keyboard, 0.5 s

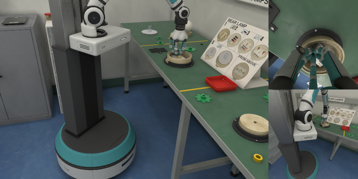R 287 535 1385, 0 100 0, 21 0 -98, 9, tips 0 -13 147, 12 -4 147, 7 10 147, -7 10 147, -12 -3 147. Base. Camera 1387, 1 51 86, 100 -2 0

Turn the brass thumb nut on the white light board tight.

> e55 x2 index 1 -1 0 little 0 -1 1
